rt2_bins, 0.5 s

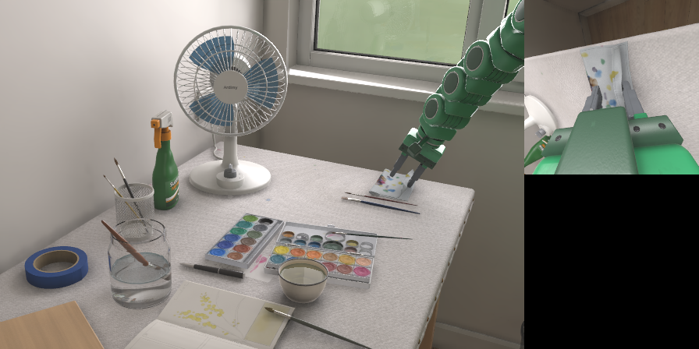R 813 52 780, 39 20 -90, -61 -68 -41, 40. Camera -421 888 1381, 87 -32 -39, -33 -94 3

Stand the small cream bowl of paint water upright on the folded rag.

0 118 118 124 80 170 123 148
